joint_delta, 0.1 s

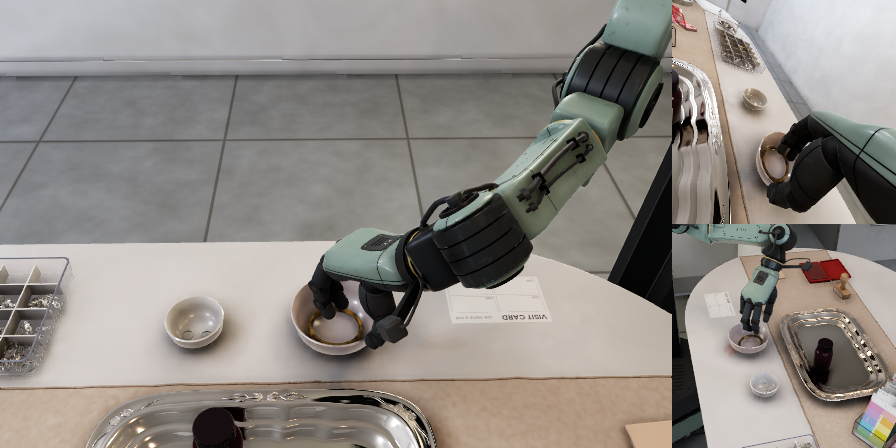R joints -57 30 68 -40 -102 92, 507 411 70, 4 -3 -100, 74 -67 5, 48, tips 20 23 148, 31 89 149, 8 90 149, -13 48 80. Torso joints 717. Camera 495 883 674, 6 -73 -68, -100 -8 0

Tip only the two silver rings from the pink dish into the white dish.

R501504544491463465501t500499500i500500500m500500500r500500500
